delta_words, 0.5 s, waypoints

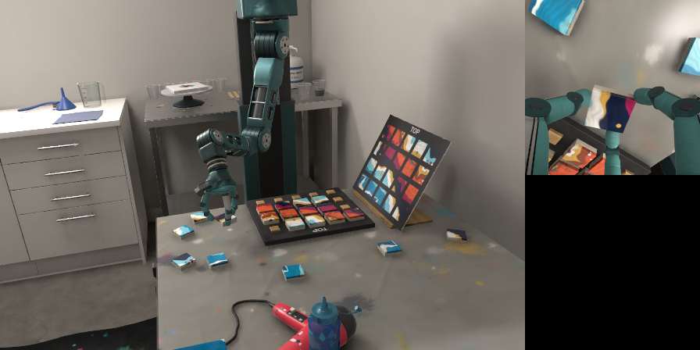R -159 625 1231, 0 100 0, -39 0 92, 58, tips 0 -37 152, 33 19 152, -32 19 152. Base. Camera 705, -2 37 93, 100 6 0

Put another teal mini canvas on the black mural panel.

R right 201 up 1 away 66 ccw 32 close 15t500506499i492496498m508496498 B500500500
